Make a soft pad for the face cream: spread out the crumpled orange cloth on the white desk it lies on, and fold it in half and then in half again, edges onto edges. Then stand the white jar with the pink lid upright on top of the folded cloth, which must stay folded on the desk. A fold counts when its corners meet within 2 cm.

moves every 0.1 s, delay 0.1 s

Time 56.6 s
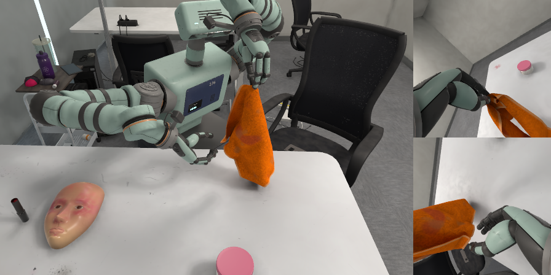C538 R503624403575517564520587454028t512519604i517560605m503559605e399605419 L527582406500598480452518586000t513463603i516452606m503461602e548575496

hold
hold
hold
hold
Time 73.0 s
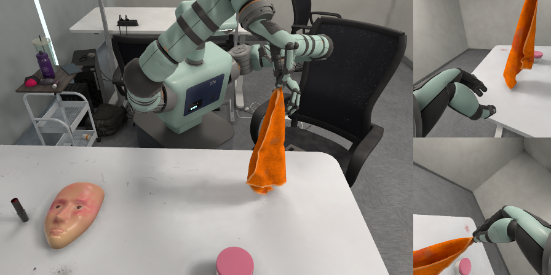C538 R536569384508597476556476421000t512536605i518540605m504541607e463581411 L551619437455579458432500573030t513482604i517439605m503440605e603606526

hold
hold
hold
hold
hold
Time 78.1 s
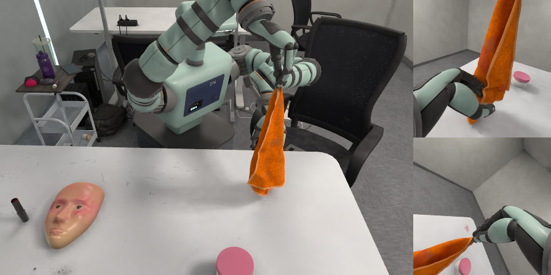C538 R536569383508597476556476421000t512536605i518540605m504541607e463581411 L534623397446562443425497567025t513479604i518442605m503442605e585615494

hold
hold
hold
hold
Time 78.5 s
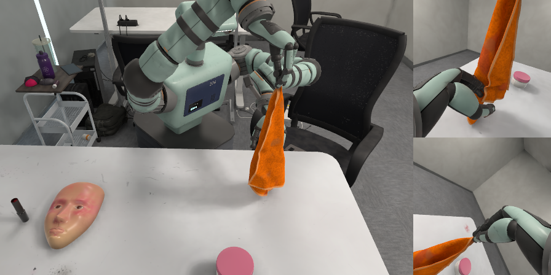C538 R536569383508597476556476421000t512536605i518540605m504541607e463581411 L534623397446562443425497567025t513479604i518442605m503442605e585615494

hold
hold
hold
hold
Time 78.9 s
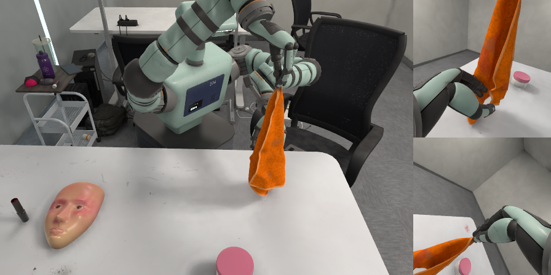C538 R536569383508597476556476421000t512536605i518540605m504541607e463581411 L534623397446562443425497567025t513479604i518442605m503442605e585615494

hold
hold
hold
hold
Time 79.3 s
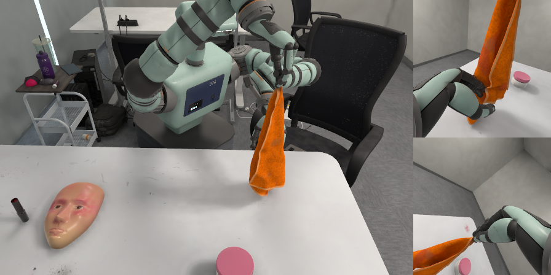C538 R536569383508597476556476421000t512536605i518540605m504541607e463581411 L534623397446562443425497567025t513479604i518442605m503442605e585615494

hold
hold
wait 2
L497498498t500498500i500502500m500504500
L495498496t500497500i500504500m500505500
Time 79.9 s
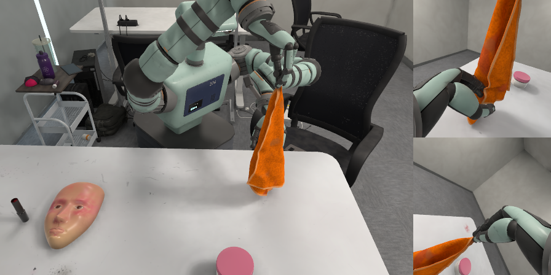C538 R536569383508597476556476421000t512536605i518540605m504541607e463581411 L534623397446562443425497567025t513479604i518442605m503442605e585615494

L496498497m500505500
Lt500497501i500504500m500505500
Lt500497501i500504500m500505500
Lt500497500i500504500m500505500
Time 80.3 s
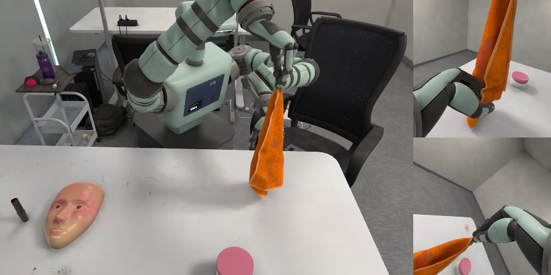C538 R536569383508597476556476421000t512536605i518540605m504541607e463581411 L532622395446562443425497567017t513476604i518446605m503447605e583615492

Lt500495500i500504500m500505500
Lt500495500i500505500m500505500
Lt500495500i500505500m500506500
Lt500495500i500505500m500506500
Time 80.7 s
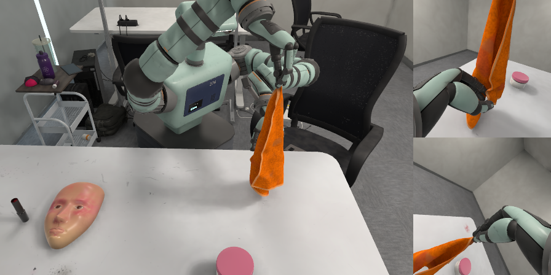C538 R536569383508597476556476421000t512536605i518540605m504541607e463581411 L532622396446562443425497567008t513472605i518450605m503453606e583615492

Lt500495500i500505500m500506500
Lt500495500i500505500m500506500
Lt500495500i500505500
Lt500493499i500506498m500503499
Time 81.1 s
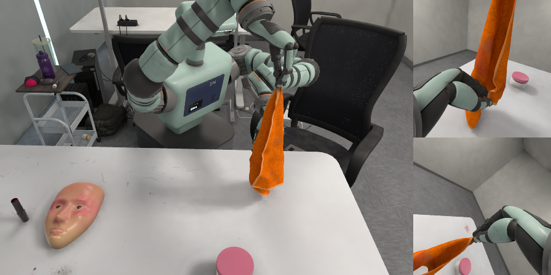C538 R536569383508597476556476421000t512536605i518540605m504541607e463581411 L532622396446562443425497567000t513467605i518455606m503459606e583615492

Lt500492499i500506498
Lt500491497m501504498
Lt501483494i499509496m501506497
Lt502475490i498515493m501508495
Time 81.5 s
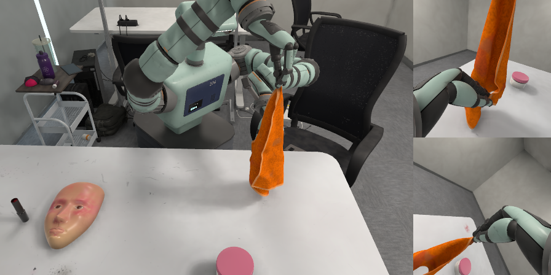C538 R536569383508597476556476421000t512536605i518540605m504541607e463581411 L532622396446562443425497567000t513467606i518458605m503460606e583615492

Lt502474490
hold
hold
hold
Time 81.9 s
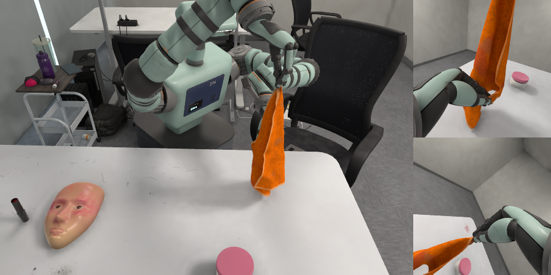C538 R536569383508597476556476421000t512536605i518540605m504541607e463581411 L532622396446562443425497567000t513464605i517457606m504463604e583615492

Li499517492
Lm500504498
hold
hold
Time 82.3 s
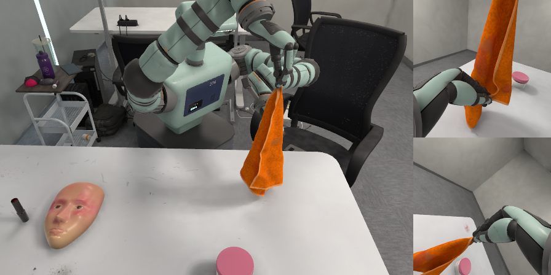C538 R536569383508597476556476421000t512536605i518540605m504541607e463581411 L532622396446562443425497567000t514464605i518456606m504464604e583615492

hold
hold
hold
hold
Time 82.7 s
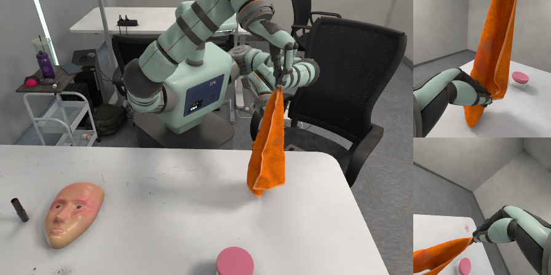C538 R536569383508597476556476421000t512536605i518540605m504541607e463581411 L532622396446562443425497567000t514464606i518456606m504466603e583615492

hold
hold
hold
hold
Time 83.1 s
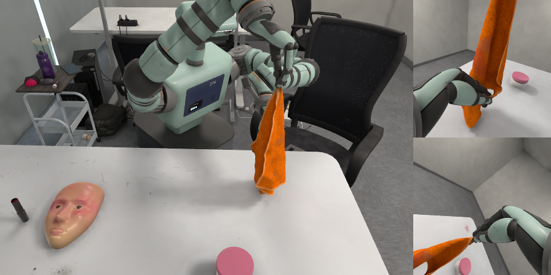C538 R536569383508597476556476421000t512536605i518540605m504541607e463581411 L532622396446562443425497567000t514464606i518456606m504466603e583615492

hold
hold
hold
hold
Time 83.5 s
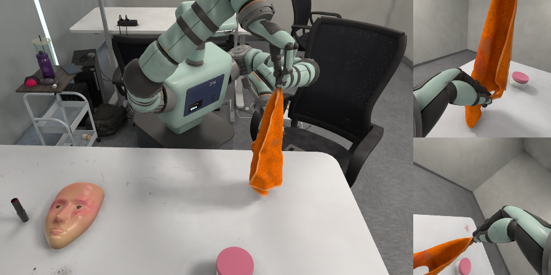C538 R536569383508597476556476421000t512536605i518540605m504541607e463581411 L532622396446562443425497567000t514464606i518456606m504466603e583615492

hold
hold
hold
hold
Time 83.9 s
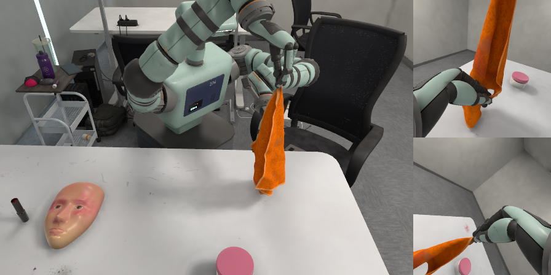C538 R536569383508597476556476421000t512536605i518540605m504541607e463581411 L532622396446562443425497567000t514464606i518456606m504466603e583615492

hold
hold
hold
hold
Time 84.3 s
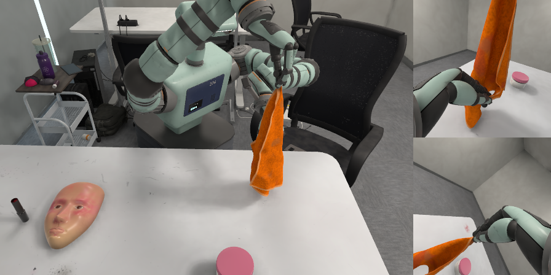C538 R536569383508597476556476421000t512536605i518540605m504541607e463581411 L532622396446562443425497567000t514464606i519456606m504466603e583615492

hold
hold
hold
hold
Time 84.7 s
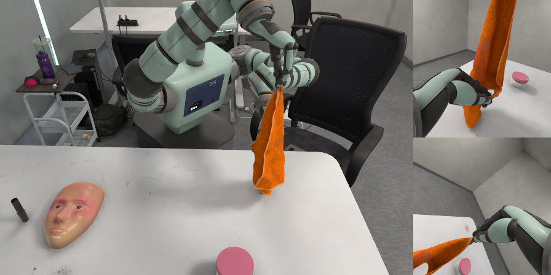C538 R536569383508597476556476421000t512536605i518540605m504541607e463581411 L532622396446562443425497567000t514464606i519456606m504466603e583615492

hold
hold
hold
hold
